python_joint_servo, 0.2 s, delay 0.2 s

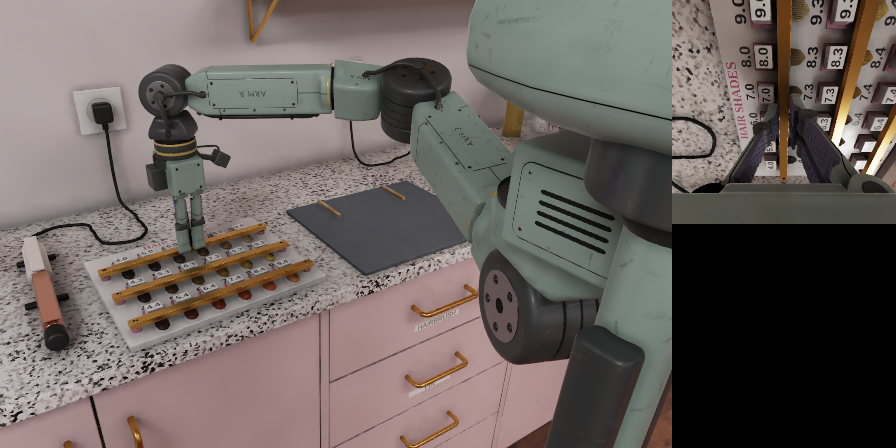R joints 25 108 -95 79 -71 89 143, 795 152 44, -1 0 -100, -100 0 1, 12. Torso joints 564. Base. Camera 0 416 476, 73 -52 -45, -58 -82 1
arm.servo_j([0.437, 1.880, -1.665, 1.376, -1.242, 1.549, 2.487])
arm.gripper.move(0.012)
torso.move(0.564)
base.move(0.000, 0.000, 0.000)

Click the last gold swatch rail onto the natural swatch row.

arm.servo_j([0.438, 1.880, -1.665, 1.377, -1.242, 1.548, 2.488])
arm.gripper.move(0.027)
